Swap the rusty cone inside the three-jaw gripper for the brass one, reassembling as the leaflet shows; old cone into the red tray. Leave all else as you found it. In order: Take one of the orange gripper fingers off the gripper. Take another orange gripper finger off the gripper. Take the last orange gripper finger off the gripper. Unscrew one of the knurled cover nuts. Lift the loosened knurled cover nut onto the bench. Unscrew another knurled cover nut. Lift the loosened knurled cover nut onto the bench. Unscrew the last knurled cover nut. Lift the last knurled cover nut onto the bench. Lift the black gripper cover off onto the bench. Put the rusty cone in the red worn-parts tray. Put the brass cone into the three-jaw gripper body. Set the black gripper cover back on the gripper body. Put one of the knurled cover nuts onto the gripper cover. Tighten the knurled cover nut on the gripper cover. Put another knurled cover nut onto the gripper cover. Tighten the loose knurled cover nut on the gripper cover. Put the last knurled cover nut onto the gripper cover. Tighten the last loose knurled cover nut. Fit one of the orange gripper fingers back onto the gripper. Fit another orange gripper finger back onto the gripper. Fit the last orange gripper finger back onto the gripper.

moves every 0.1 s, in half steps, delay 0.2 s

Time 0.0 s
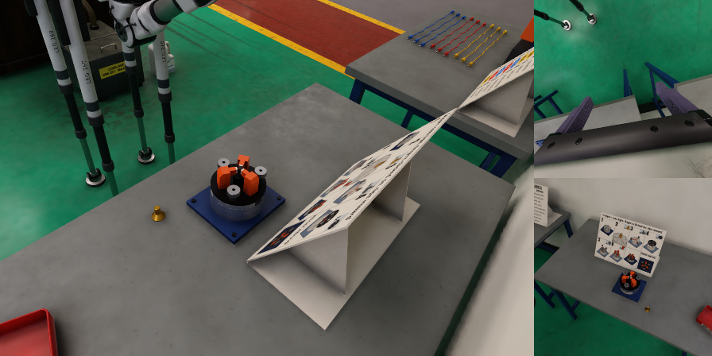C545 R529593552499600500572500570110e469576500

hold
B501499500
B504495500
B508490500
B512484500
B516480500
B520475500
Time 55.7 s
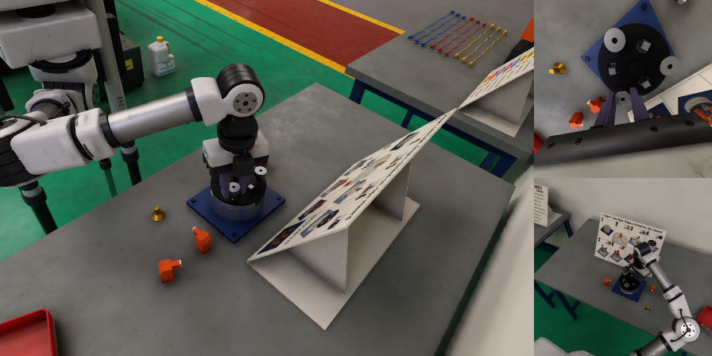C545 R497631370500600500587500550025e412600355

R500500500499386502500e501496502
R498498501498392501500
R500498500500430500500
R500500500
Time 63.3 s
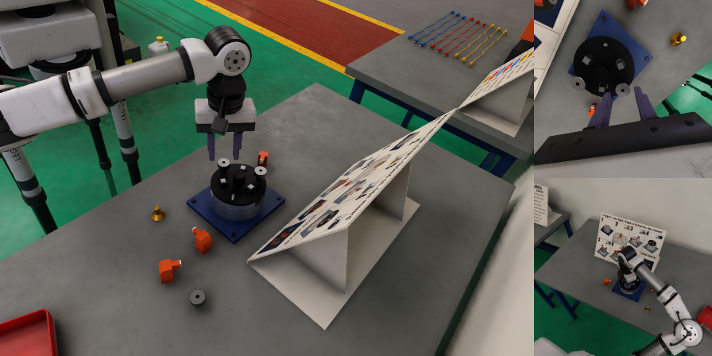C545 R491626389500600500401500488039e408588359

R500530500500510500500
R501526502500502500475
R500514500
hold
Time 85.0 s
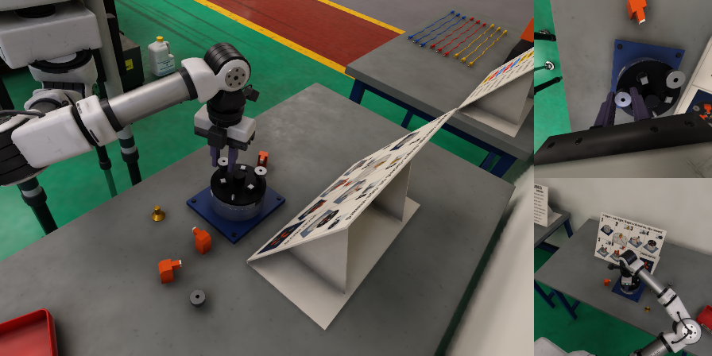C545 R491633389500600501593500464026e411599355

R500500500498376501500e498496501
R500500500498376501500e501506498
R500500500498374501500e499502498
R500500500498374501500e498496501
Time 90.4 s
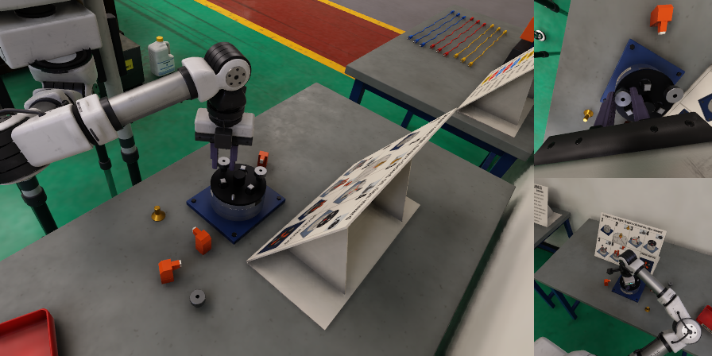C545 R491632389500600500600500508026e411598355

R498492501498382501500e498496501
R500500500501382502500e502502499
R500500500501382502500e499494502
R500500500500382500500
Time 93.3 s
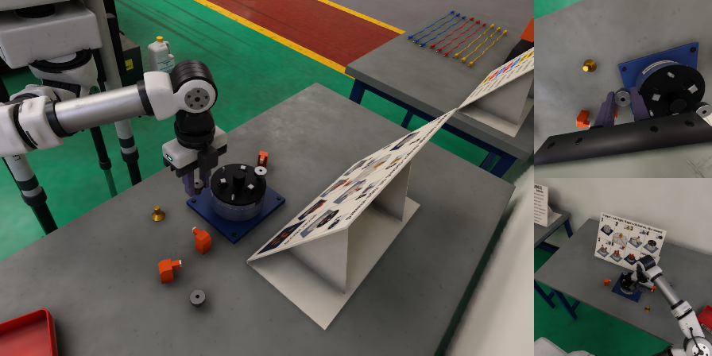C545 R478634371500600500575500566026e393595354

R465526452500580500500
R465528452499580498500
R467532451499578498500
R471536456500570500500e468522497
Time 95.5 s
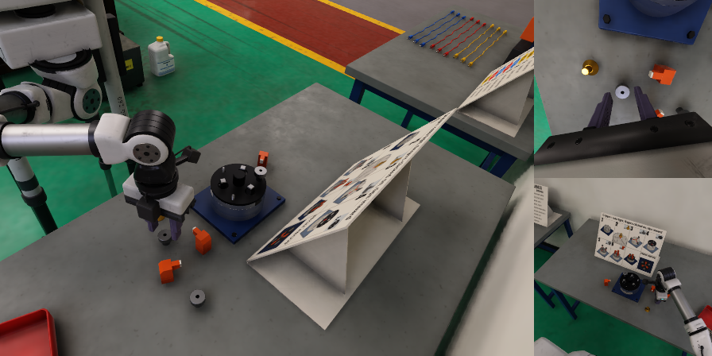C545 R466642353500600500593500464039e377596357

R553472539500576500500e557492496
R555474540500580500500e560488499
R558476542499582498500e560492499
R558474542499582498500e561490503
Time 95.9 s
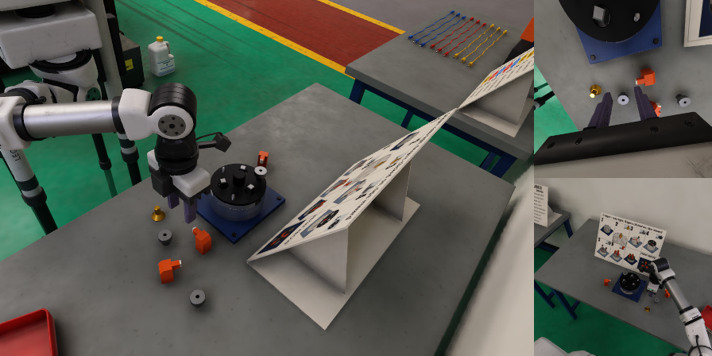C545 R475635359500600500569500428039e386591357

R556474542499582498500e564492505
R555474540500582500500e563490509
R557474540502582499500e563494509
R556476542502582499500e564492513
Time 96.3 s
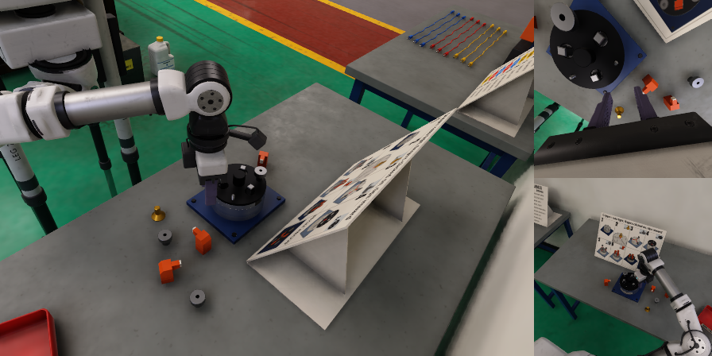C545 R487629368500600500518500402039e399589357

R556476542499582498500e560482520
R556476542499582498500e562490520
R555476540499580498500e561488524
R550490536500574500500e557498519
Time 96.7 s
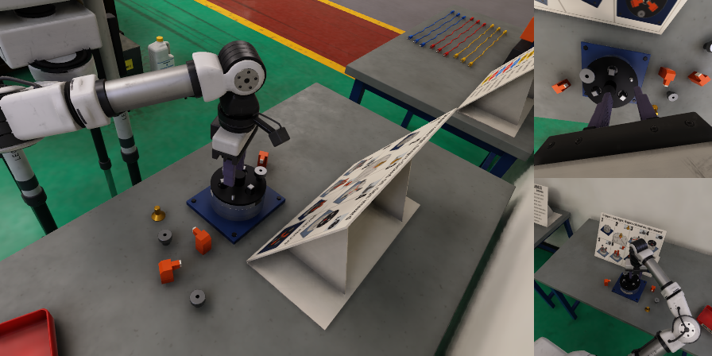C545 R498624376500600500460500408039e412587360

R542502531500562500500e549508513
R529518521500542500500e530516502
R515526510500522500500e512512499
R505520503
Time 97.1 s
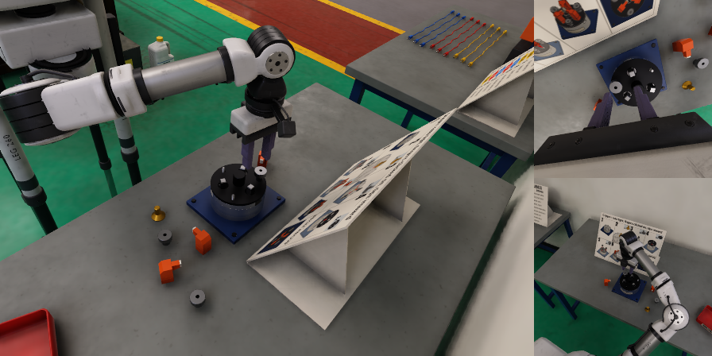C545 R509621384500600500420500440039e424586364

hold
hold
hold
R500502500
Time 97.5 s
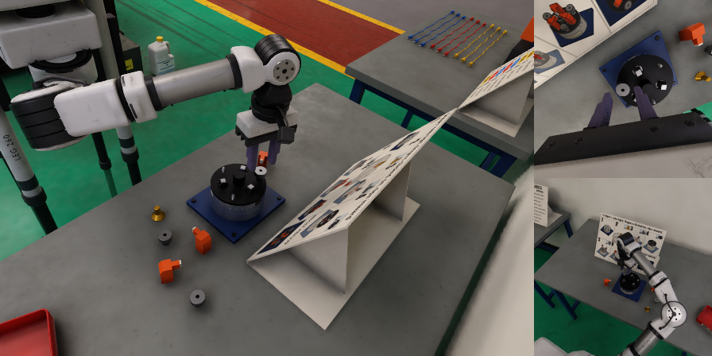C545 R511625385500600500414500448039e426588364

hold
hold
hold
R500502500500516500500
R500504500502534499500
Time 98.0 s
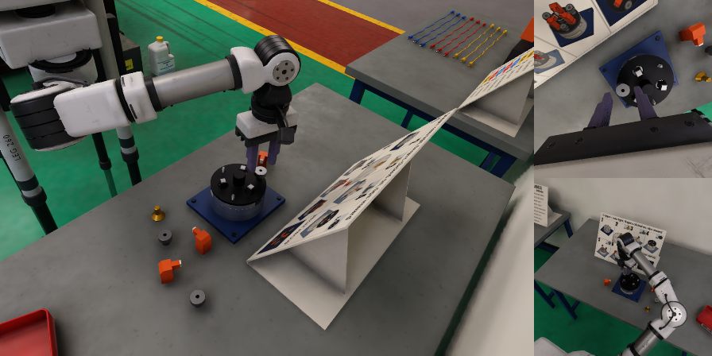C545 R511626385500600500414500448039e426588364

R500508500501552498500e497502497
R500512500499560498500e502514493
R500522500500546500500e502516493
R500528500500524500500e502514493
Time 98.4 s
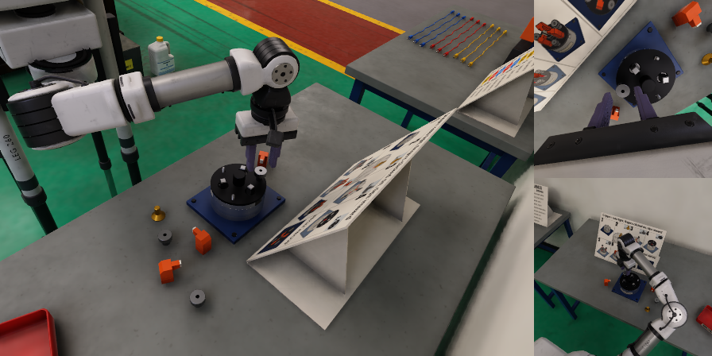C545 R511626385500600500405500468039e425588364

R500530500500508500500e498510494
R500524500500502500475e498508494
R500514500
hold
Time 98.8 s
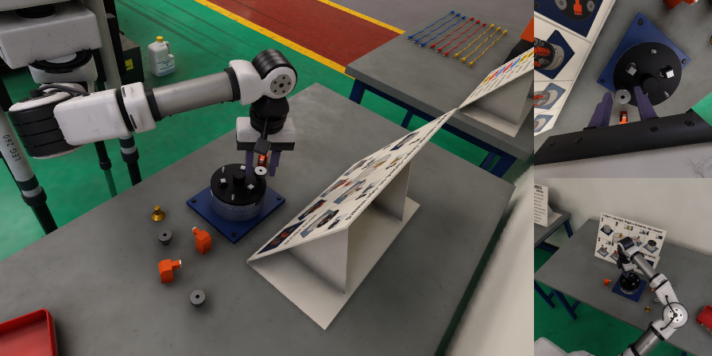C545 R511632385500600500401500489039e425591362

hold
hold
hold
hold
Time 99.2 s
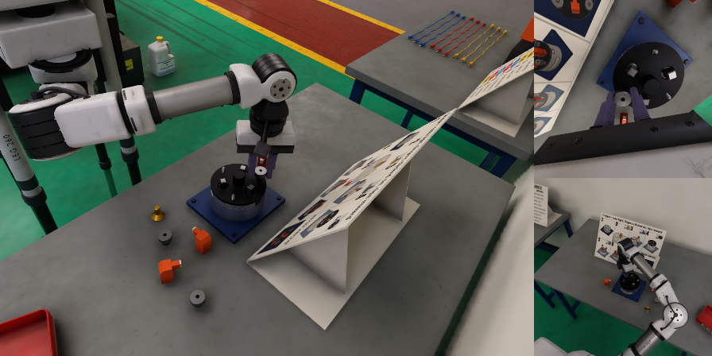C545 R511633385500600500401500490025e425591362

hold
R500500500500452500500
R500500500500404500500
R500500500500380500500
R500500500498380501500
R500500500498380501500
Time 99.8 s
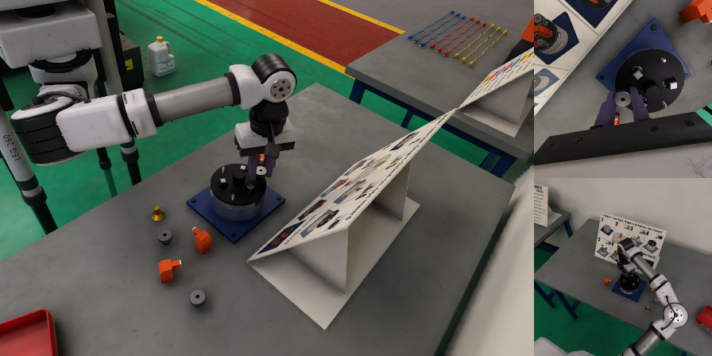C545 R511633385500600500409500458025e426594361

R500500500498380501500
R500500500498380501500e504508499
R500500500498380501500
R500500500498378501500e501496502
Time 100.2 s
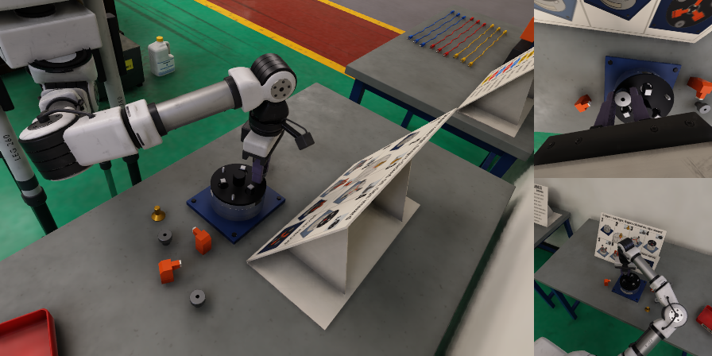C545 R511633385500600500472500404025e428600359

R500500500498378501500e499492502
R500500500498380501500
R500500500498380501500e500500500
R500500500498380501500e498496501
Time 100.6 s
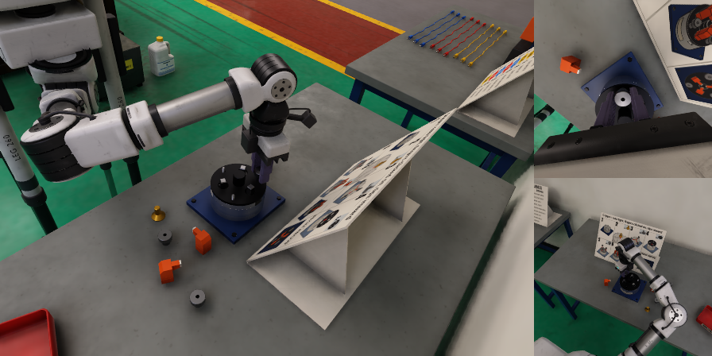C545 R511633385500600501555500416025e428599359

R500500500500380500500
R500500500500378500500e498496501
R500500500500378500500
R500500500500380500500e502504499
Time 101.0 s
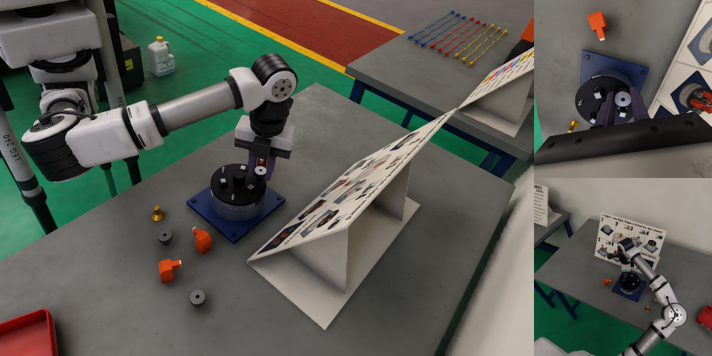C545 R511633385500600500599500487025e428600359

R500500500498380501500e496494501
R500500500498380501500
R500500500498380501500
R498500501498378501500e500500500
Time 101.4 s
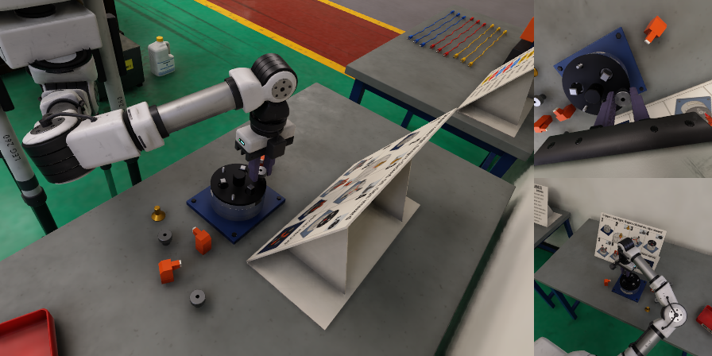C545 R511633385500600500574500567025e428600359

R498500501498386501515e496492501
R498500501498428501510
R500500500500472500500
hold
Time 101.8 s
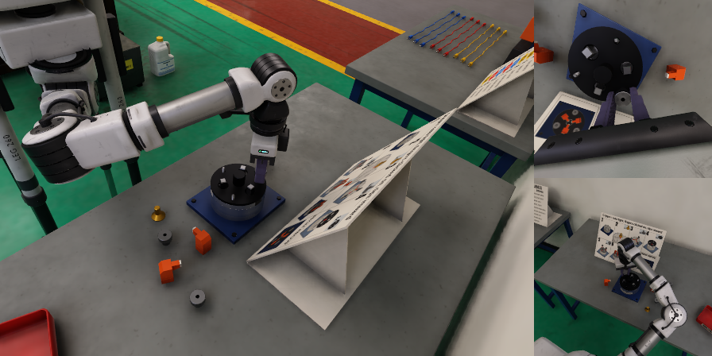C545 R511633385500600500499500600025e428600359

R500500500498500501500
hold
R500500500500508500500
R500500500500550500500
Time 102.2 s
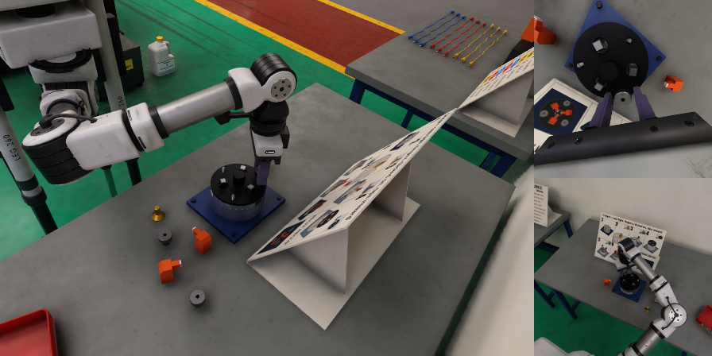C545 R511633385500600500487500599035e428601359

R500500500500596500500
R500500500502620499500
R498500501502624499500e486466508
R500500500500626500500
